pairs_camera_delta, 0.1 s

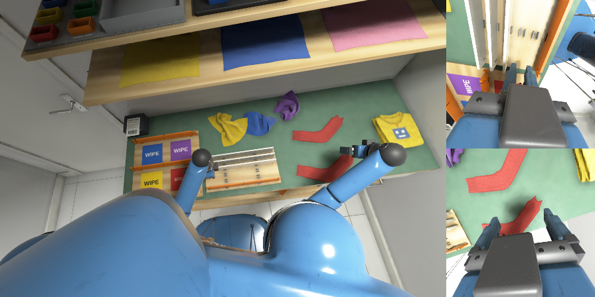R 559 8 866, 13 -5 99, 99 2 -13, 94. L -56 120 987, 11 37 92, 11 92 -39, 20. Base. Camera 1044, -11 -38 -92

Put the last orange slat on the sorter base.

R: position x=+0 y=+0 z=+0 | L: position x=+45 y=+10 z=-9 rotation rx=-0.1 ry=+0.4 rz=-0.1
